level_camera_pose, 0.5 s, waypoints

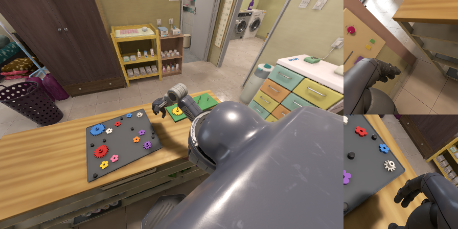R -71 508 460, 0 100 1, -76 0 65, 34, tips 15 23 124, 24 71 125, 7 71 125, -10 40 66, -21 39 59. L -494 543 -197, 0 100 0, 98 0 -18, 96, tips 15 12 123, 21 -106 124, 4 -106 125, -13 -107 122, -28 -104 102. Base. Head -50 48. Camera 1418, 0 74 67, 100 0 0
R482627365500600501424500565034t500500500i500500500m500500500r500500500l500500500 L376636201500600500598500482096t500500500i500500500m500500500r500500500l500500500 B500500500 E500500

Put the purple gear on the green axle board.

R468627340500600500401500514033
